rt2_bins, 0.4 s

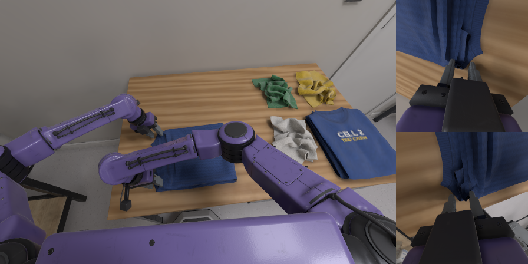R 286 147 861, 2 -31 -95, 5 -95 31, 35. L 511 159 860, 2 -31 -95, -6 95 -31, 35. Base. Head -4 58. Camera 119 -4 1482, 53 -4 -85, -7 -100 0

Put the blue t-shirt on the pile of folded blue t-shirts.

0 127 142 128 148 129 128 161 128 142 128 148 129 128 161 128 128 128 128 128
